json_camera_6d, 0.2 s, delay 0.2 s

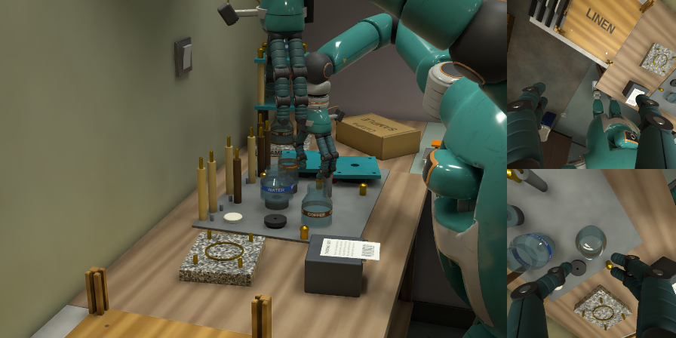R 138 -2 1612, 0 94 34, 59 28 -76, 56, tips 0 -37 145, 12 36 146, -12 36 146. L 37 -96 943, 1 94 34, -16 -34 93, 126, tips 0 75 145, 12 -74 147, -12 -74 147. Base. Camera 703, -1 -94 -34
{"right": {"position": [0.138, -0.002, 1.612], "rotation": [0.811, -0.200, 0.550, 0.585, 0.278, -0.762], "gripper": 0.056, "thumb": [0.000, -0.037, 0.145], "index": [0.012, 0.036, 0.146], "middle": [-0.012, 0.036, 0.146]}, "left": {"position": [0.037, -0.096, 0.943], "rotation": [-0.987, 0.063, -0.145, -0.157, -0.337, 0.928], "gripper": 0.126, "thumb": [0.000, 0.075, 0.145], "index": [0.012, -0.074, 0.147], "middle": [-0.012, -0.074, 0.147]}, "base": [0.000, 0.000, 0.000]}

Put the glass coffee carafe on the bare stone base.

{"right": {"position": [0.155, 0.000, 1.627], "rotation": [0.793, -0.210, 0.573, 0.610, 0.271, -0.745], "gripper": 0.057, "thumb": [0.000, -0.038, 0.145], "index": [0.012, 0.036, 0.146], "middle": [-0.012, 0.036, 0.146]}, "left": {"position": [0.037, -0.096, 0.943], "rotation": [-0.987, 0.063, -0.145, -0.157, -0.336, 0.928], "gripper": 0.126, "thumb": [0.000, 0.075, 0.145], "index": [0.012, -0.074, 0.147], "middle": [-0.012, -0.074, 0.147]}, "base": [0.000, 0.000, 0.000]}
